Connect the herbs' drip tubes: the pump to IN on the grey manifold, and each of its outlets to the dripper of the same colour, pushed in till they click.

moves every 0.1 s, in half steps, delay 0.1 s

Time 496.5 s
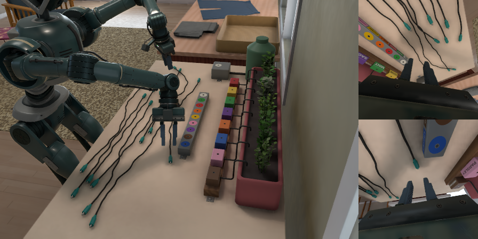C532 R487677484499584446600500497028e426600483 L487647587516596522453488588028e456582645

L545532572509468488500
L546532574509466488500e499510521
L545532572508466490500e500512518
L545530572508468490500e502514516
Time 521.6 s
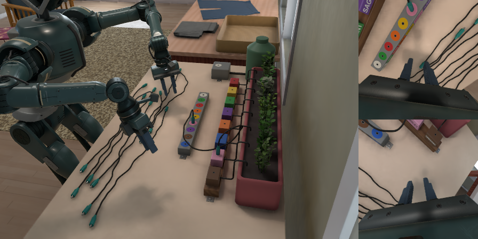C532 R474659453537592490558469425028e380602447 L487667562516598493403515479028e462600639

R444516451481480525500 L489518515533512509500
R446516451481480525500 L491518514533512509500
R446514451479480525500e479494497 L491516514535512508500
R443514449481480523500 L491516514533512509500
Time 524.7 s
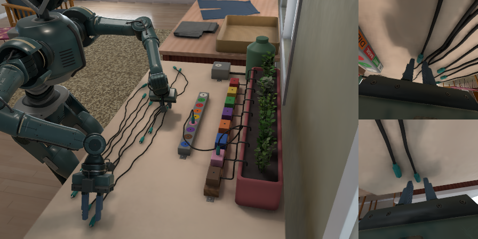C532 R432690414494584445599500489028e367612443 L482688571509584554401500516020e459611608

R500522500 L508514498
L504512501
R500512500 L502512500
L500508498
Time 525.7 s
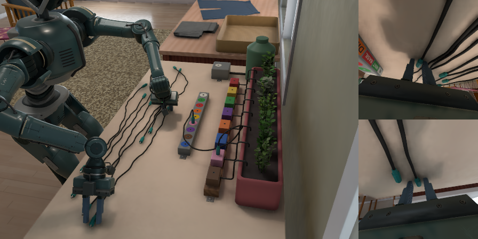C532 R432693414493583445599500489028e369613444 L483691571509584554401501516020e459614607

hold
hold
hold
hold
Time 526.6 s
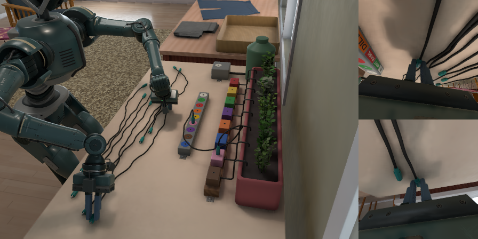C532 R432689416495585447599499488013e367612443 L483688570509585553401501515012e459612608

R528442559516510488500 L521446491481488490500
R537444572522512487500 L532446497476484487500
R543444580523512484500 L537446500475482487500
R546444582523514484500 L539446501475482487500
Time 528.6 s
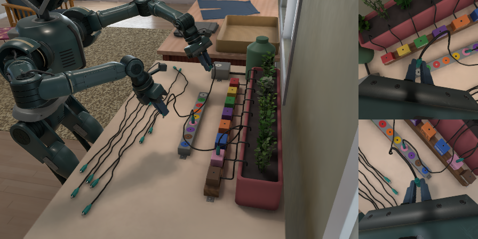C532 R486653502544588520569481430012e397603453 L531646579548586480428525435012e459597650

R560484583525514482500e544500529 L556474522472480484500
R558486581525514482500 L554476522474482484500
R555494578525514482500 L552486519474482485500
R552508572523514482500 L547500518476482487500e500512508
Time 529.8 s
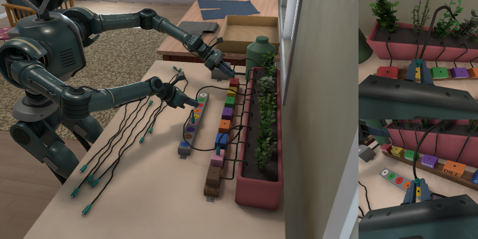C532 R514671542575555537545499410012e419626472 L557661589576555466459501409012e460615656

R502512500 L500512500
L500504500
hold
hold
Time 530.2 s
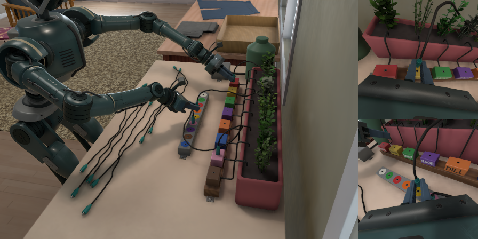C532 R515674543575555537544499410012e419629473 L558665589577554466460500408012e460618655

R497510503 L500510498
R493520506502500500500 L497520495
R492526508 L496528493500500498500
R492524508 L497526495
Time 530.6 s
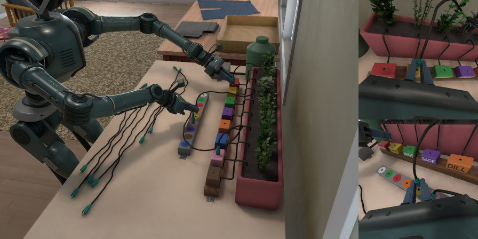C532 R514677544575554537544500410012e419631473 L557668588577554466460500408012e460619655

R495522505 L497524497e499508496
R499520502 L500518498
R500516500 L500514498
R500516500499500502500 L500516498500500502500
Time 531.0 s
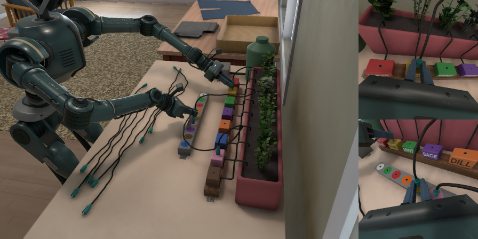C532 R513681545576554537544500410012e418635474 L557672588577554466460500408012e460622654

R501520496497500505500 L499518496501500504500
R503526495497500507500e507490504 L499522496503502505500
R498526499 L497526503503502505500
R494528501 L498528509
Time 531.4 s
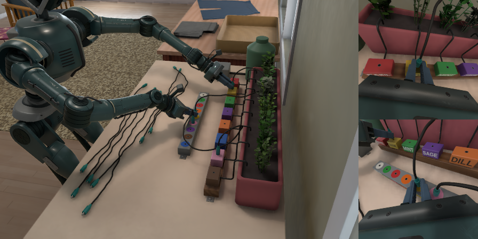C532 R513682545575555537545500411012e418634475 L557673587577554466460501408012e460622652

R496528501 L497526507
R498522499 L499524502
R500520498
R500520498497500507500
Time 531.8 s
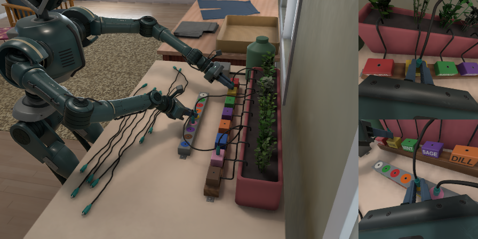C532 R513683545575554537544500410012e418635475 L557674587577554466459500409012e460623653

hold
hold
R498526499 L497534503504498507500
R497530497497500507500 L495542503504498509500
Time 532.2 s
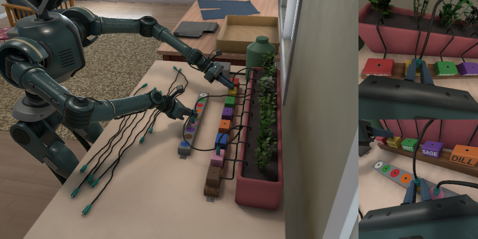C532 R513683545575555537544500410012e419635475 L557674587577554466459500409012e460623653

R497534497 L495548503
R497536497 L495544503504500509500
R498536499 L497546505
hold
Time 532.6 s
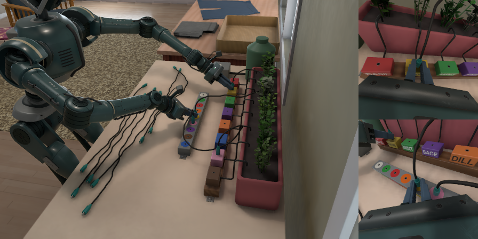C532 R513683545575554537545500410012e418635475 L557675587577554466460500408012e460623652

L499544504
R498532499 L499538504504500507500
R498522499499500506500 L499524502503500503500
R500512500500500502500 L499510502502500501500
R500508500 L500502502502500500500
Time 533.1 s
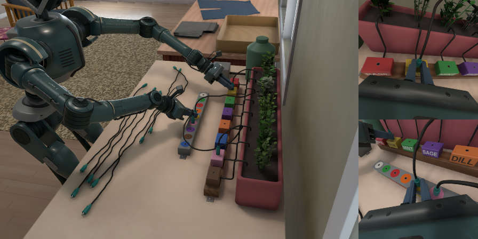C532 R513683545575554537545500411012e418635475 L557675587577554466460500408012e460624652

R500504500 L500498502
R500502500 L500496502500500500500
hold
R500502500500500500500
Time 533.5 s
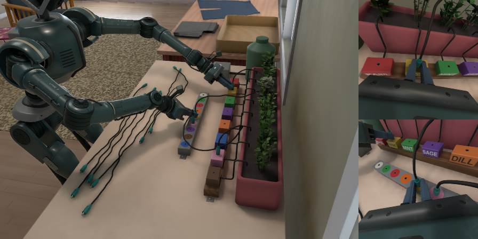C532 R513683545575554537545500410012e418635474 L557675587577554466460500409012e460624653

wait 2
R498512499499500502500
R497522497497500505500
R495532495497500507500
R492544494496500509500
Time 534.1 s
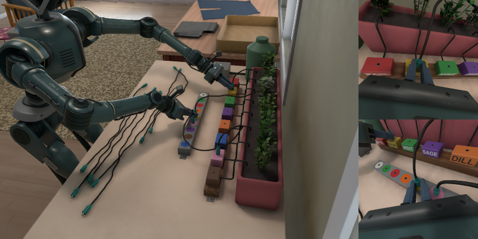C532 R513683545575554538545500411012e418635475 L557675587577554466459500409012e460624653

R492550494494502512500
R493554496495502513500
R496556499
R496554501e514500517
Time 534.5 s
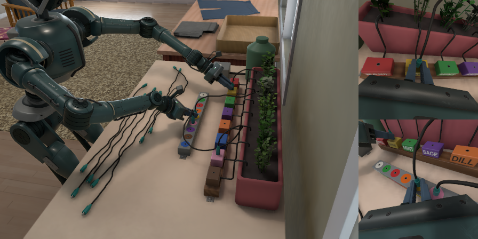C532 R513683545575554538545500411012e418636475 L557675587577554466460500409012e460624653

R496552501
R496546501496502511500
R498530500497502507500
R498516500499500502500
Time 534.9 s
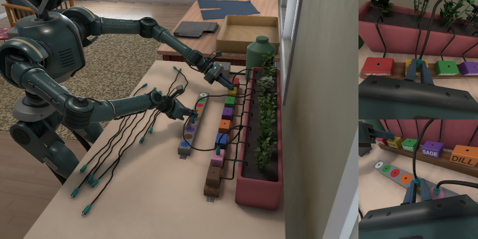C532 R513683545575554538545500411012e418635475 L557675587577554466460500409012e460624653

R500508500500500502500
R500504500
R500502500
R500502500500500500500
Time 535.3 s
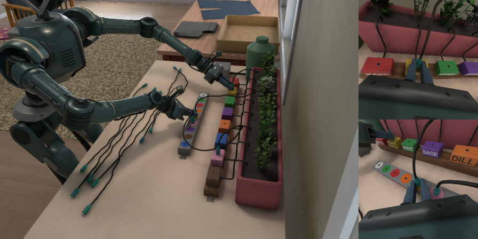C532 R513683545575554538545500411012e418635474 L557675587577554466459500409012e460624653

hold
hold
R500502500500500500510 L500496502500500498510
hold
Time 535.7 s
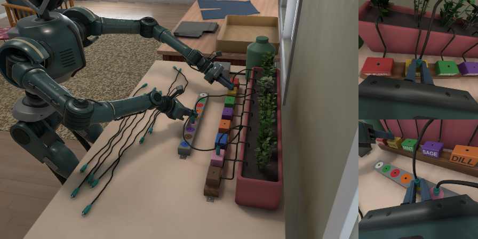C532 R513683545575554538545500411012e418635474 L557675587577554466459500409012e460623653

hold
hold
R498498499 L498502499
R488490494 L488494503
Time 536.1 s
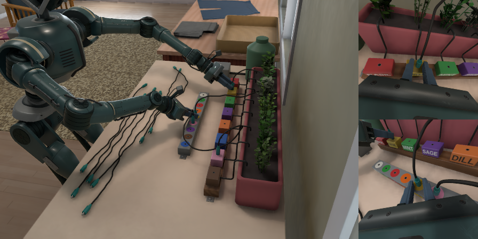C532 R513684545575554538545500411022e418636474 L557674588577553466460500409022e459624654

R479478488 L478482509500500502500
R463464484497498503500 L465466516503500503500e491470539
R451454476493496506500 L454454521505502505500e487458548
R442446470486494511500e478430458 L442448526511504512500e485446551
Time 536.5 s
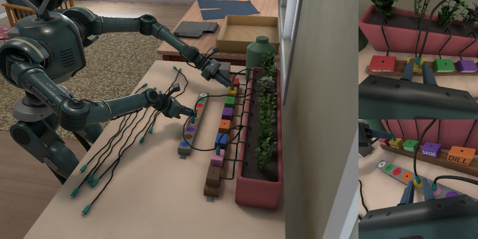C532 R508679542575555538545500411022e415633470 L553670590577554466460500409022e458621659

R436444470479490517500e479412462 L436444527515508519500e481438543
R434440470474486520500 L433440530520510524500
R436446470474484520506 L433446532522510526506
R445460476472484521500 L438458541523510528500
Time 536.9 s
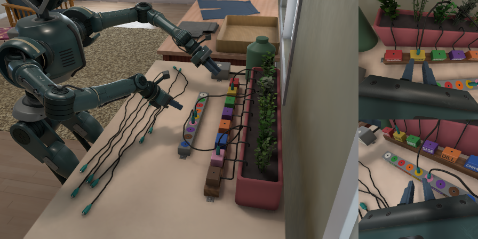C532 R495667536566567534552492415022e410616462 L539658596568566469455505411022e454608669

R455480484472484523500 L444476552523510528500
R467498491472484523500 L451496565523512528500
R476514495472484521500 L457512573523512528500
R481520498472484521500 L461520579523512528500
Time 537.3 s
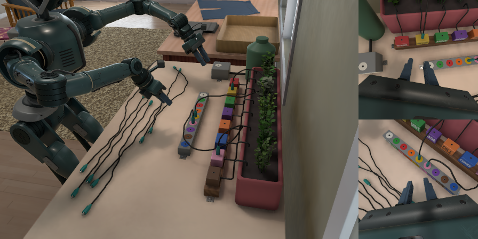C532 R485661532551582526563485424028e409606461 L527652607552583477447510416028e449601676

R481520498472484521500e530476532 L463520578523510528500
R481520498472484521500 L461520579525510527500
R481520496472486521500 L461520581525510527500
R481518496472486521500 L463518578522510526500e487492513
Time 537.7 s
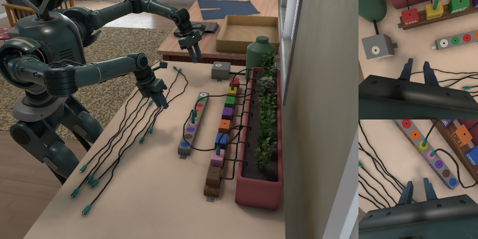C532 R481666532535593512575481436028e415601467 L518656624532594490438513423028e445601681

R483518498472484521500 L463518578522510526500
R483516498472484521500 L461516579522510526500
R483516496474486520500 L461516581522510526500
R481516496474486520500 L461516581525510527500
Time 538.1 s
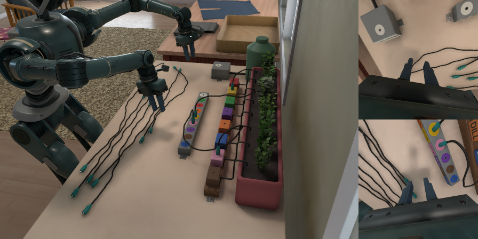C532 R477670531519598495584481450028e421599475 L510660641513599504429513430028e442600684

R481516496472486521500 L463516578525510527500
R483516496472484521500 L463516580522510526500
R483514498474484520500 L463516580522510526500
R483514498472486521500 L464520576522510526500
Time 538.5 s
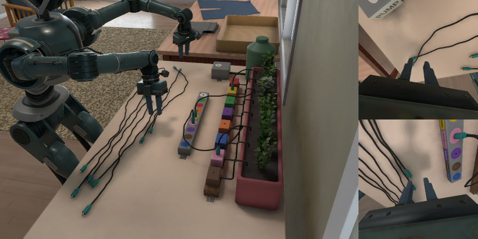C532 R472673530505597477592486464028e427599485 L502664659495598521422509438028e440601686

R485514495472486519500 L466528574522510526500
R485514497473486518500 L468538567522510524500
R485512497475486518500 L472544558521510522500e507508494
R487508497479488515500 L479540544517508519500
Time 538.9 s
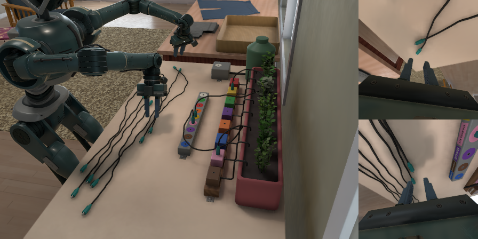C532 R469676530495590457597494476028e432600495 L494670675479590538416504446028e440604687

R491506498484492512500 L487528532511506512500
L493516516506502507500
R498502500499498502500 L497506505502500501500
R500500500
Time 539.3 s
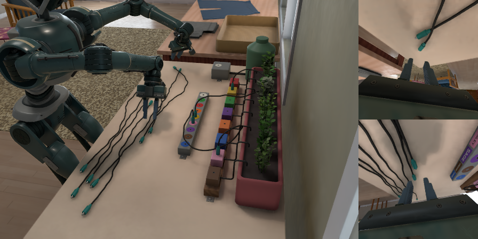C532 R467678529491584446599500483028e434601501 L491676682472584547414500449028e441605686

hold
hold
hold
R500516502500498498492 L500508500500508500500
R499532506 L498520500500516500500
